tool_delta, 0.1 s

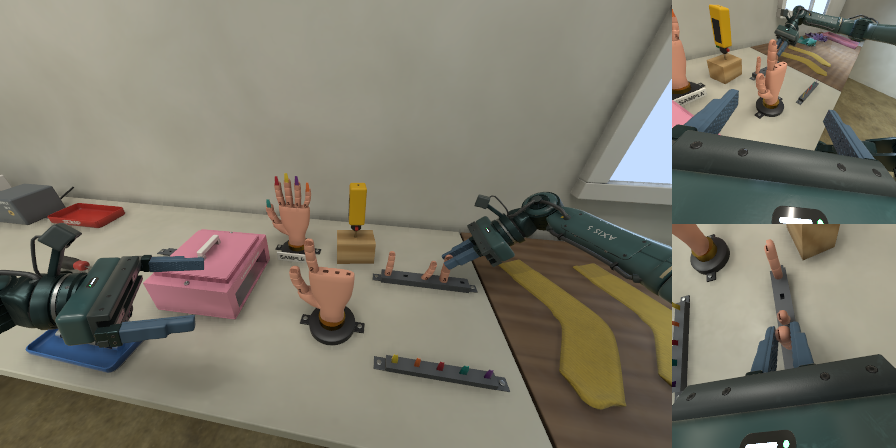R 272 392 463, -70 71 11, 16 1 99, 17. L -212 276 260, 92 22 32, 32 0 -95, 110. Base. Camera 475, 0 53 85, 100 0 0

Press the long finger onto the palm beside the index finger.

R500500500500500500483
